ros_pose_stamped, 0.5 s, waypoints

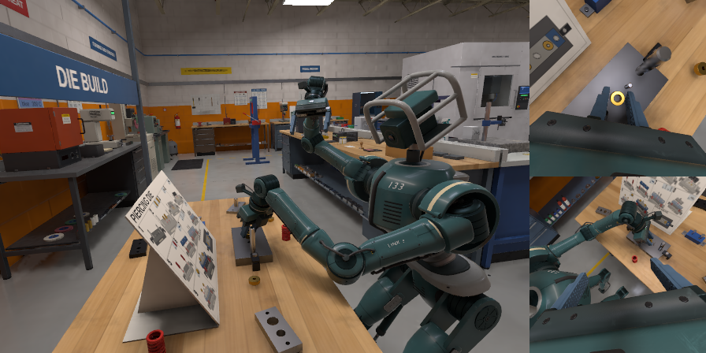R 308 -178 366, 33 57 -75, 82 -57 -6, 110. L 545 -99 44, 25 -45 -86, -87 -49 0, 29. Base. Camera 630 804 445, -16 -96 -23, -98 17 -4
right_pose: {position: {x: 0.3081, y: -0.1785, z: 0.3662}, orientation: {x: -0.834, y: -0.425, z: -0.296, w: 0.189}}
right_gripper: {position: 0.1100}
left_pose: {position: {x: 0.5451, y: -0.0987, z: 0.0442}, orientation: {x: 0.834, y: -0.484, z: 0.228, w: 0.135}}
left_gripper: {position: 0.0288}
base: {forward: 0.0000, left: 0.0000, turn_left: 0.000}

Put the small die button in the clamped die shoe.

right_pose: {position: {x: 0.3477, y: -0.2612, z: 0.3002}, orientation: {x: -0.900, y: -0.292, z: -0.301, w: 0.123}}
right_gripper: {position: 0.0433}
left_pose: {position: {x: 0.5161, y: -0.0521, z: 0.1102}, orientation: {x: 0.860, y: -0.419, z: 0.262, w: 0.125}}
base: {forward: -0.0001, left: 0.0002, turn_left: 0.001}
